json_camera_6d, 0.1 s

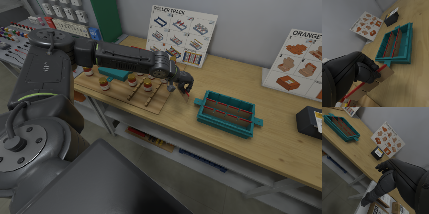R 520 272 221, 0 61 79, 37 -74 57, 81, tips 13 -10 103, 18 89 104, 3 90 105, -11 90 102, -24 88 86. L 107 -70 630, 10 56 82, -92 36 -13, 0, tips 13 -35 103, 20 -43 105, 5 -44 105, -8 -36 47, -18 -35 43. Base. Head 36 52. Camera 585, 0 -61 -79
{"right": {"position": [0.520, 0.272, 0.221], "rotation": [-0.931, -0.287, 0.227, 0.366, -0.736, 0.570], "gripper": 0.081, "thumb": [0.013, -0.010, 0.103], "index": [0.018, 0.089, 0.104], "middle": [0.003, 0.090, 0.105], "ring": [-0.011, 0.090, 0.102], "little": [-0.024, 0.088, 0.086]}, "left": {"position": [0.107, -0.070, 0.630], "rotation": [0.367, 0.750, -0.551, -0.925, 0.360, -0.125], "gripper": 0.000, "thumb": [0.013, -0.035, 0.103], "index": [0.020, -0.043, 0.105], "middle": [0.005, -0.044, 0.105], "ring": [-0.008, -0.036, 0.047], "little": [-0.018, -0.035, 0.043]}, "base": [0.000, 0.000, 0.000], "head": [0.632, 0.909]}

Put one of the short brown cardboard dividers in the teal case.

{"right": {"position": [0.521, 0.272, 0.221], "rotation": [-0.931, -0.288, 0.226, 0.366, -0.736, 0.570], "gripper": 0.081, "thumb": [0.013, -0.010, 0.103], "index": [0.018, 0.089, 0.104], "middle": [0.003, 0.090, 0.105], "ring": [-0.011, 0.090, 0.102], "little": [-0.024, 0.088, 0.086]}, "left": {"position": [0.180, -0.051, 0.615], "rotation": [0.140, 0.800, -0.583, -0.980, 0.197, 0.035], "gripper": 0.000, "thumb": [0.023, -0.079, 0.064], "index": [0.011, -0.015, 0.087], "middle": [0.002, -0.019, 0.086], "ring": [-0.008, -0.035, 0.047], "little": [-0.018, -0.035, 0.043]}, "base": [0.000, 0.000, 0.000], "head": [0.632, 0.909]}
